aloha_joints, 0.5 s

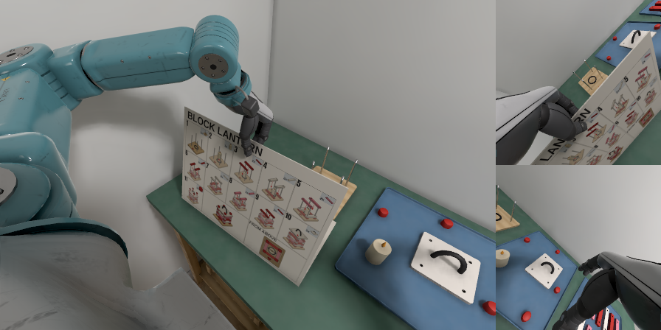R joints 56 42 -42 121 40 -98 51, 494 -207 246, 0 0 -100, 100 0 0, 96, tips 15 -12 123, 21 106 124, 4 106 125. L joints 87 77 -72 128 77 -84 48, 399 315 273, -24 2 -97, -97 4 24, 0, tips 16 -45 123, 19 -57 124, 5 -56 125. Torso joints 349. Base. Head 43 44. Camera 114 56 608, 52 48 -70, 68 -73 0
[1.510, 1.339, -1.251, 2.234, 1.342, -1.460, 0.843, 0.00, 0.016, -0.045, 0.123, 0.019, -0.057, 0.124, 0.005, -0.056, 0.125, 0.970, 0.734, -0.737, 2.114, 0.698, -1.714, 0.897, 1.00, 0.015, -0.012, 0.123, 0.021, 0.106, 0.124, 0.004, 0.106, 0.125, 0.349, 0.000, 0.000, 0.000, 0.747, 0.776]

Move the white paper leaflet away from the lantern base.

[1.561, 1.407, -1.189, 2.328, 1.442, -1.533, 0.866, 0.00, 0.019, -0.068, 0.111, 0.020, -0.041, 0.117, 0.005, -0.047, 0.120, 0.970, 0.734, -0.738, 2.113, 0.698, -1.713, 0.897, 1.00, 0.015, -0.012, 0.123, 0.021, 0.106, 0.124, 0.004, 0.106, 0.125, 0.349, 0.000, 0.000, 0.000, 0.746, 0.776]
